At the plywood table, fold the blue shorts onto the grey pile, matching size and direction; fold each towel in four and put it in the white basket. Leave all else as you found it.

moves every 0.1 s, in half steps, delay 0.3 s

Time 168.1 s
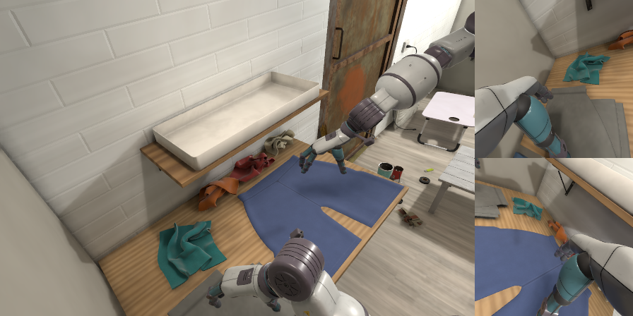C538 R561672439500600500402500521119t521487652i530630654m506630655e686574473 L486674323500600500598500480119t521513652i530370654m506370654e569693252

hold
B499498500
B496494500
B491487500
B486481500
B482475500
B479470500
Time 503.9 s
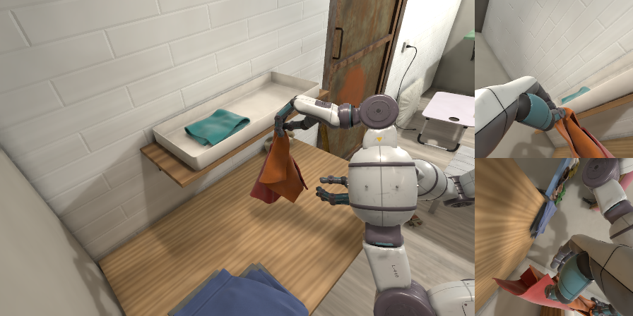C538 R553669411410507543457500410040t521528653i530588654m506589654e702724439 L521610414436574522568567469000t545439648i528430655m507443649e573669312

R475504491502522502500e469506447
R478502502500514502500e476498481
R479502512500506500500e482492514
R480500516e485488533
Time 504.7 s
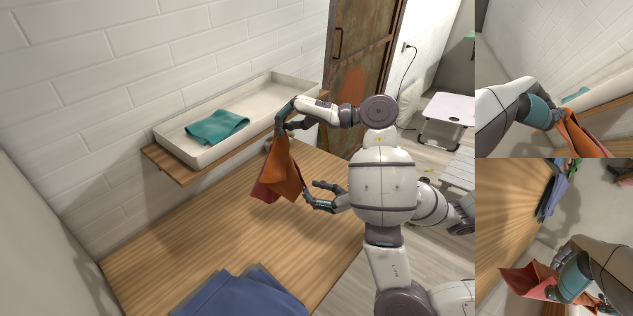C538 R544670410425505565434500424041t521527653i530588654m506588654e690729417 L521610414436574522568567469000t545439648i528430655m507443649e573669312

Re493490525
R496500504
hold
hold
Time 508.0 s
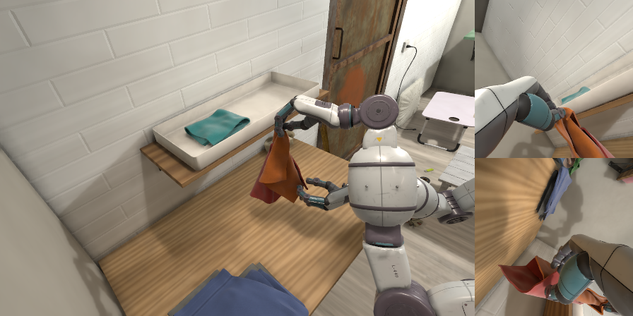C538 R540670413424505565435500424040t521528653i530588654m506588654e687726426 L521610414436574522568567469000t545439648i528430655m507443649e573669312

Rt500504500i500495500m500496500
Rm500495500
Rt500505500i500495500m500495500
Rt500505500i500495500m500495500
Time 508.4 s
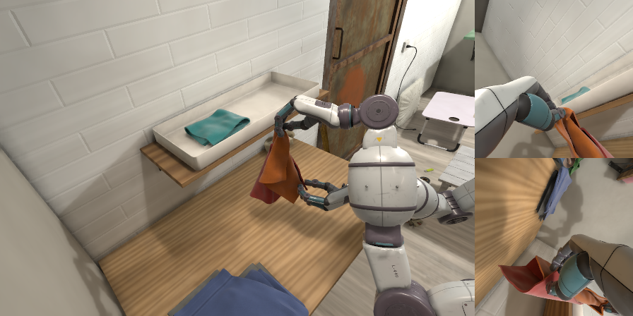C538 R540670413424505565435500424024t521536653i530580655m506580654e687726425 L521610414436574522568567469000t545439648i528430655m507443649e573669312

Rt500505500i500495500m500495500
Rt500505500i500495500m500495500
Rt500505500i500495500m500495500
Rt500505500i500494500m500495500
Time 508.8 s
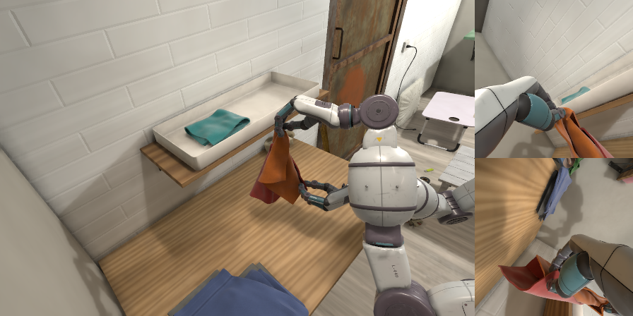C538 R539670413424505565435500424012t522541654i530574655m506574654e687726425 L521610414436574522568567469000t545439648i528430655m507443649e573669312

Rt500505500i500494500m500495500
Rt499506499i500493499m500495500
Rt500507499i500493499m500495500
Rt500507498m500499499
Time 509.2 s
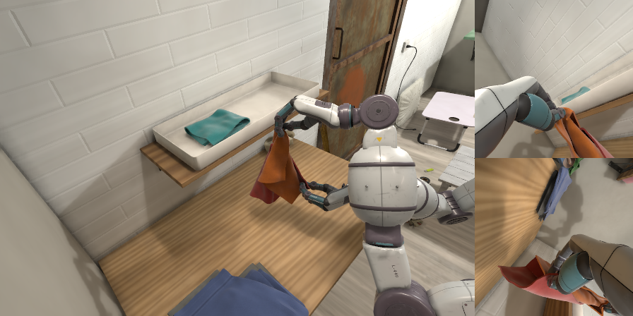C538 R539670413424505565435500424001t522546654i530568655m506568655e687726425 L521610414436574522568567469000t545439648i528430655m507443649e573669312

Rt502521493i499486495m500495497
Rt503534487i499478491m500490495
R500500500500498500500t504540482i498475488m501488494 L498504500
R502500502500492500500 L492522497500504498500
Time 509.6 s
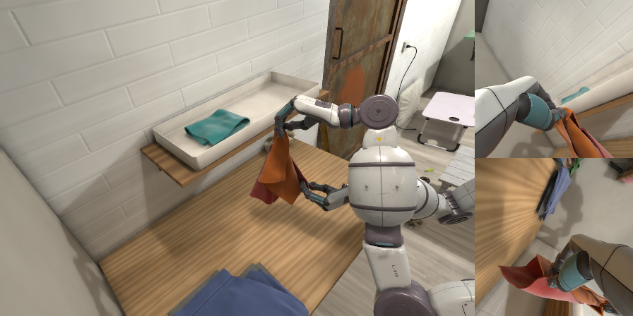C538 R539670413424505565435500424000t521546655i530565656m506564655e687726425 L521610414436574522568567469000t545439648i528430655m507443649e573669312

R503500506498486498500 L486540497498506496500
R503500508498482496500t504538483 L483548494498506496500
R503498508498480496500 L484550496498508496500
R503498506498480498500 L485550494498508496500e508522467
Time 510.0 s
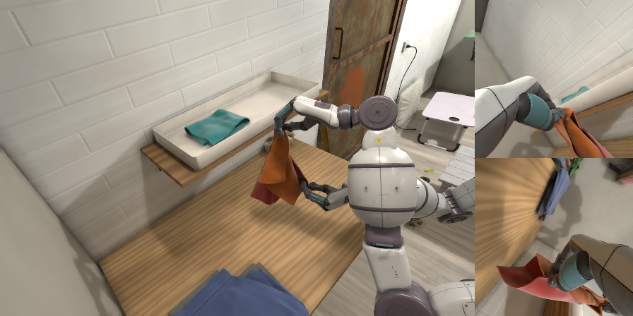C538 R540670413423505564436500423000t522548654i530563655m507562654e687725428 L520612413437574522568567469000t545439648i528430655m507443649e574670311

R505500507498480498500 L483548494498508498500
R503500506498480496500 L483546494498508498500
R503500508498482496500 L485550494498506496500
R503500508498482496500 L485550494498506496500
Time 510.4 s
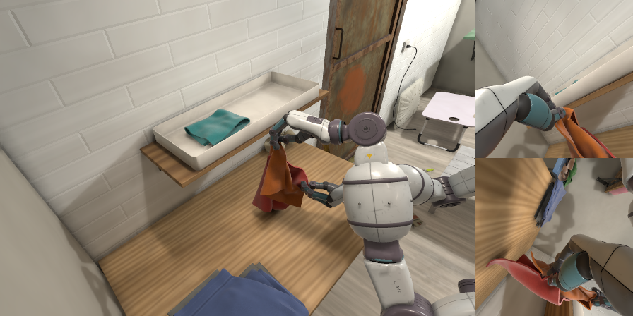C538 R540670414416508553447500415000t522549654i531563655m507562654e689720443 L517622413441577524568564464000t545439648i528431655m507443649e576676305

R503500508498480496500 L483548494498508496500
R503498508498480496500 L483548494498508496500
R503498508498480498500e513444570 L483548494498508496500
R503500506498480498500e511440568 L484550496498508496500
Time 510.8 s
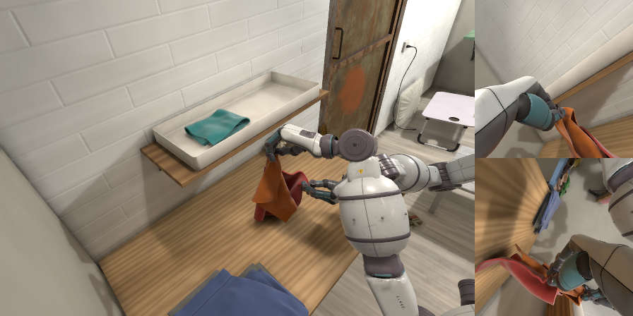C538 R541670415409511541459501409000t522549654i531563655m507562654e692709461 L513634411444579526567562459000t545439648i528431655m507443649e578681298

R503500508498480496500 L483548494498506496500
R503500508498480496500 L483550494498506496500e507510471
R503500508496482496500 L483550494498508496500
R503498508488490495500 L486544497496508496500
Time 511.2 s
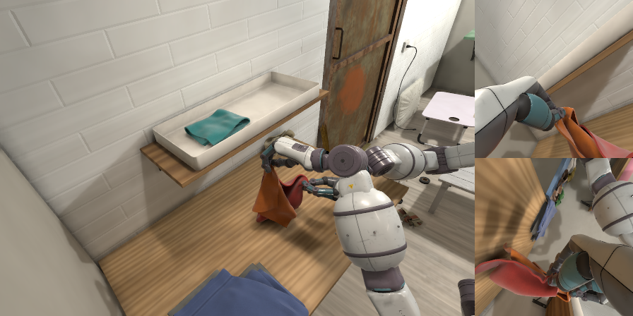C538 R541670416405513530470500405000t522549654i531563655m507562654e694700471 L510643411447580528567559455000t545439648i528431655m507443649e580684294

R503498508479498494500 L488540497496508496500
R503498506472502495500 L490540499496508496500
R501496506472504495500 L490540497496508496500
R502496504473504493500 L490540499495508493500
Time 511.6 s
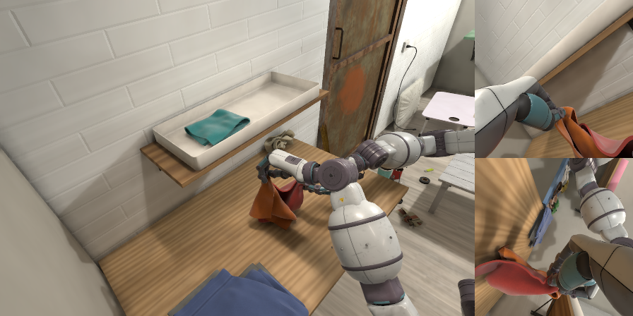C538 R542670417403516519480497402000t522549654i531562655m507562654e695688483 L507653410451582528566556450000t545439648i528431655m507443649e581686289

R502498504473504493500 L490540499495510493500
R501498506472504495500e508528479 L488540499496510496500
R501500506474504495500 L488540497496508496500
R501498506474504495500 L490540497497508494500
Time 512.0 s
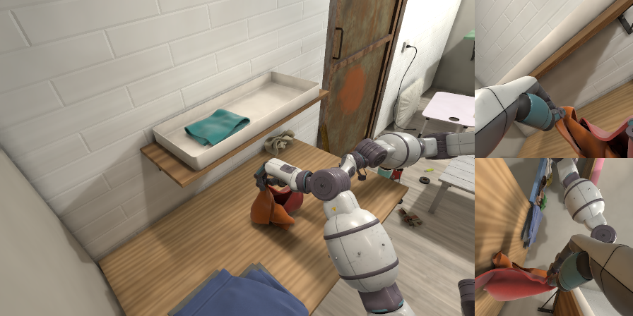C538 R542670418405524517477479405000t522549654i531563655m507562654e697691480 L505662409456585528565552445000t545439648i528431655m507443649e582687286

R501496506473504493500 L490538499495508493500
R501498506473504493500 L490540499494508495500
R501496508472504495500 L488540499496508496500
R503500506474504495500 L488542499497508494500e497494488
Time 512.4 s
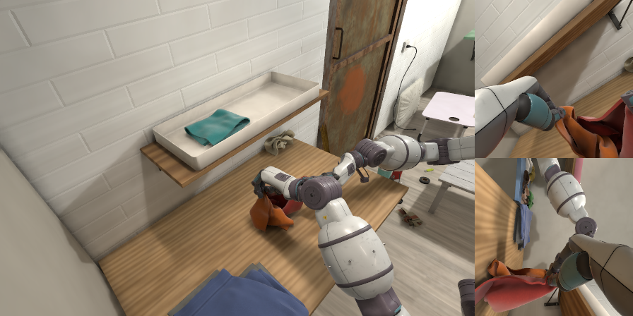C538 R543670419406531514474462411000t522549654i531563655m507562654e699696476 L503670409460587528563548439000t545439648i528431655m507443649e582687283

R503498508474504495500 L490540499497508494500
R501498506473504493500 L490538499494508495500
R501498506473506493500 L490542499494508495500
R501498506474506495500 L488540499496508496500
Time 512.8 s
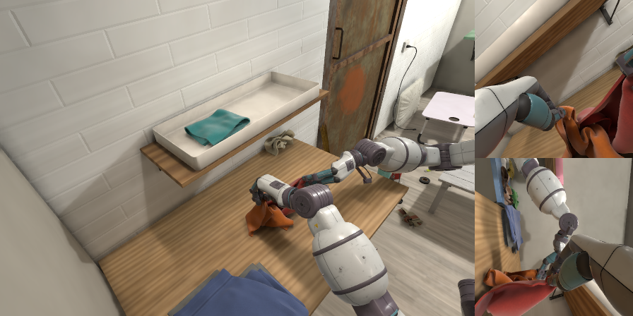C538 R543669421408538510469447421000t522549654i531563655m507562654e700701472 L501679409465590527561543434000t545439648i528431655m507443649e582686282

R501500506476504496500 L490538497496508496500t487482492
R501498506484502496500e500520478 L494522497t485492497i501516493m500495502
R500500502494502499500 L498506500t482508503i502504498m499488504
Lt481518506i502496500m499485505
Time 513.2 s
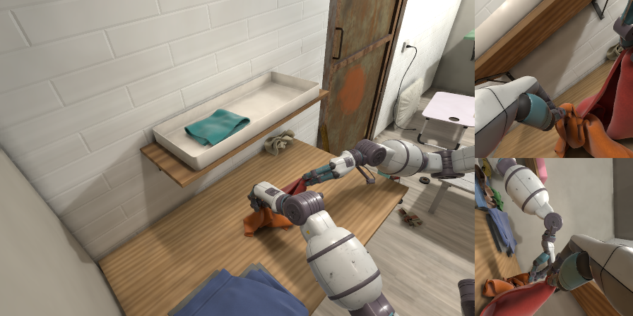C538 R544669422410544505464434433000t522550654i531563655m507562654e701707466 L499687408470592526558539429000t545439648i528431655m507443649e582686281

Lt479520506i502495500m499488503
Lt474521506i502495500
Lt478511501
Lt493501500i500499500
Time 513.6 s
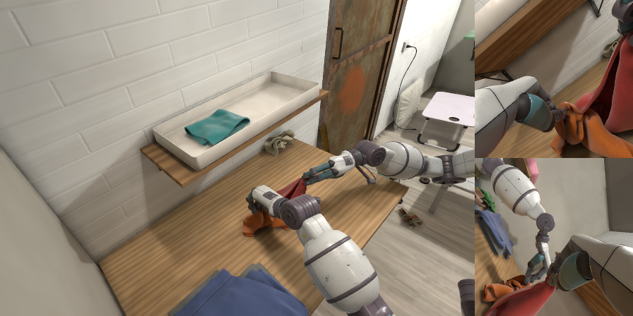C538 R544669422411545503463430439000t522550654i531563655m507562654e700710463 L498690408471592525557538427000t545442648i528430655m506433653e581685280

Lt501499499i500499500m500498500
Lt506500499i500496500m500495500
Lt504502500
hold
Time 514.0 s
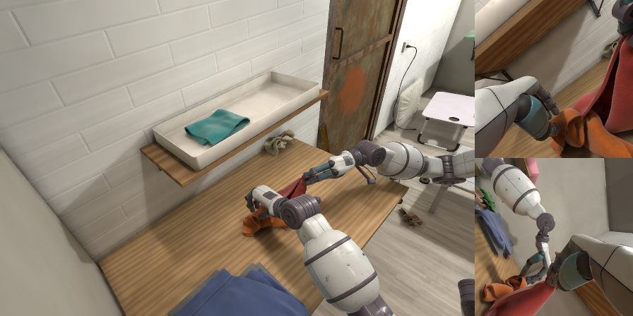C538 R544669422411545503463431438000t522550654i531563655m507562654e700710462 L498690408471592525557538427016t515462654i530426655m505426654e581685280

Lt501502500i500498500m500498500
L500498500t500504500i500495500m500496500
Lt500505500m500495500
hold
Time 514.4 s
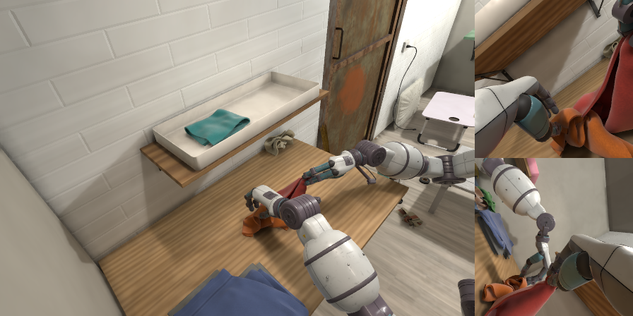C538 R544669422411545503463431438000t522550654i531563655m507562654e700710462 L498690408471592525557538427020t521463653i530422655m505422654e581685280

hold
hold
Lt500501500i500498500m500499500
Lt500505500i500495500m500495500
hold
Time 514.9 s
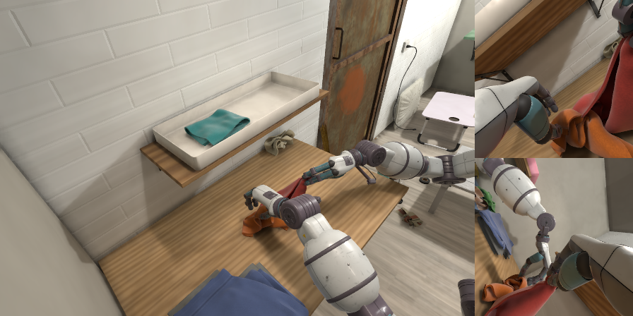C538 R544669422411545503463431438000t522550654i531563655m507562654e700710462 L498690408471592525557538427030t521467653i530417655m505416654e581685280

hold
hold
hold
L500496498t500501500i500499500m501499500
L499484490502502500500t500505500i500495500m501496500
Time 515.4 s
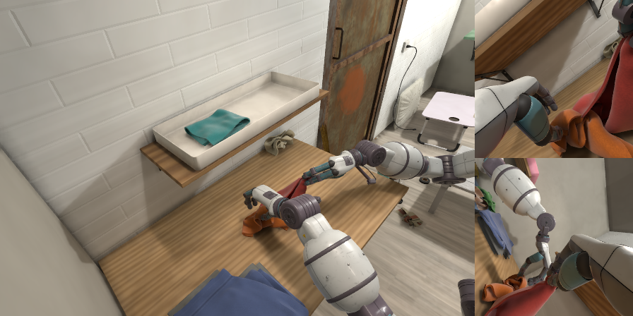C538 R544669422411545503463431438000t522550654i531563655m507562654e700710462 L498690408471592525557538427040t521472653i530412655m505412654e581685280

L496472481504502502500t500501500i500499500m500499500
L494466477506502505500t500504500i500496500m500497500
L496470479506502505500t501506500i500495500m500494500
L497482488t501508500i500492500m500492500
hold
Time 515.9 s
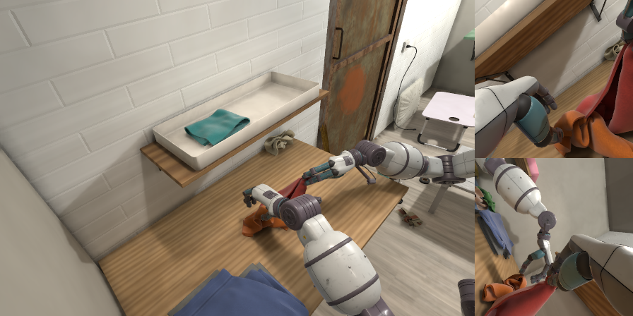C538 R544669422411545503463431438000t522550654i531563655m507562654e700710463 L498686406470592527556540427045t521475653i530410655m506409654e581685278

Lt500503500
hold
Re501490510
R500498498e506468539
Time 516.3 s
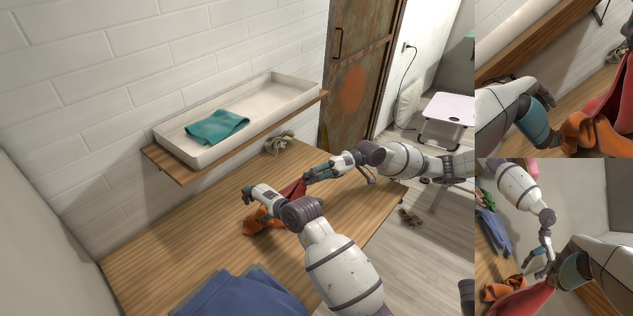C538 R544669422411545503463431438000t522550654i531563655m507562654e700710462 L497683404469590529555542428059t522482653i530402655m506402654e581684275

Re508448561
Re507440567
Re506440563
Re504442555
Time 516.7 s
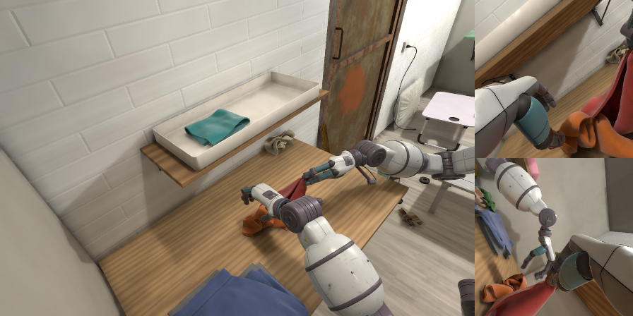C538 R544669422411545503462431438000t522550654i531563655m507562654e701707466 L497683404469591529555542428060t521482653i530402655m506401654e581684275

Re503446547
R502500498e500450542
Re498454536
Re499458532
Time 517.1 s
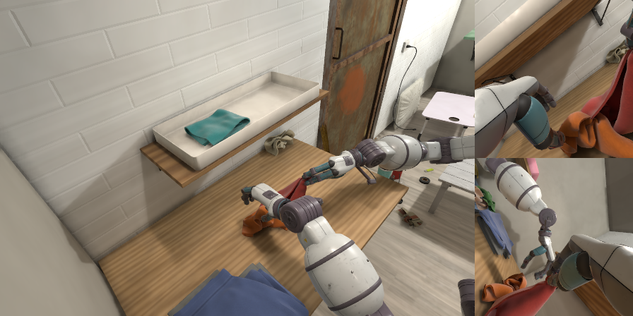C538 R544669422411545504462431439000t522550654i531563655m507562654e702693480 L497682404469591529555542428060t521482653i530402655m506401654e581684276

Re497460528
R500502500500498498500e497462526
Re498464524
R500500500498498500500e496466522
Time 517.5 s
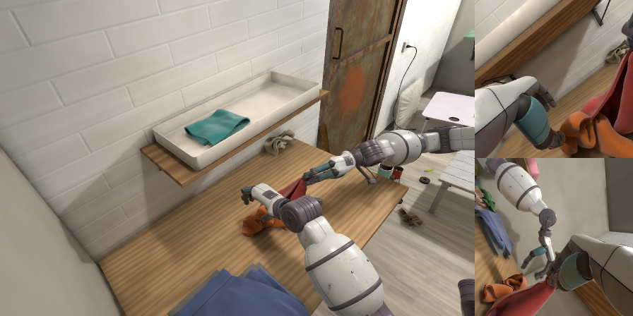C538 R544669422411545504462431439000t522550654i531563655m507562654e702686485 L497683404469591529555542428060t521482653i530402655m506401654e581684276

Re498476516
hold
hold
hold
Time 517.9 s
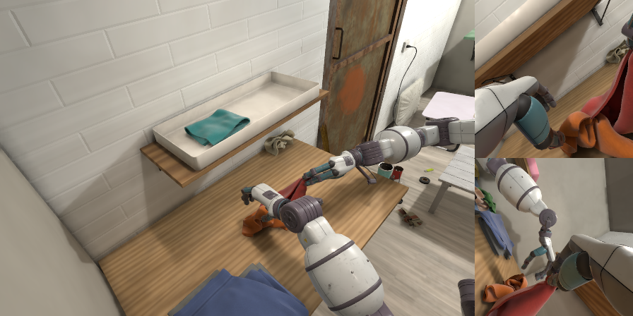C538 R544669422411546503463430439000t522550654i531563655m507562654e701679490 L497683404469591529555542428060t521482653i530402655m506401654e581684276

hold
R500490504492502495500
R499480508485506490500
R501472508481508488500
R501474508479506486500
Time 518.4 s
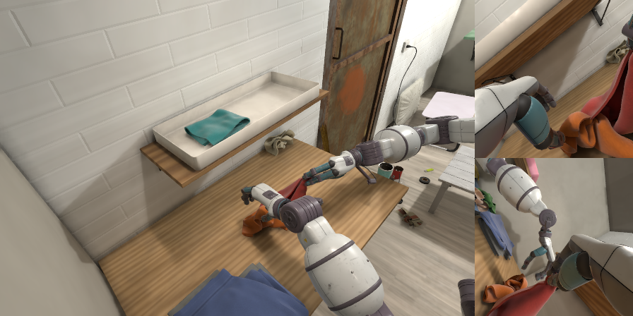C538 R544669422411546502462430439000t522550654i531563655m507562654e701678491 L497683404469591529555542428060t521482653i530402655m506401654e581684276

R501474510479506486500
R501474510479508488500
R501474510479508488500
R501472510479508486500
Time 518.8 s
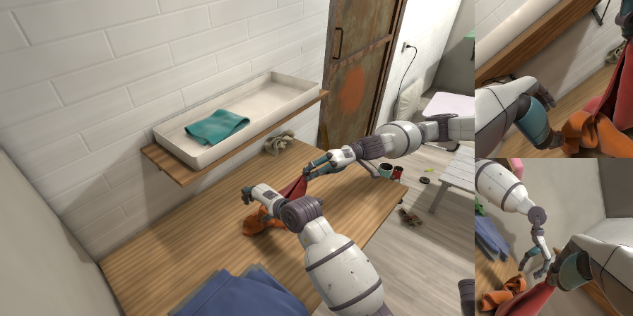C538 R544664424416554499453426451000t521550654i531563655m507562654e700675492 L497683404469591529555542428060t521482653i530402655m506401654e581684276

R501472512479508486500
R501472510477508486500
R499472510477508486500
R499468512477508486500
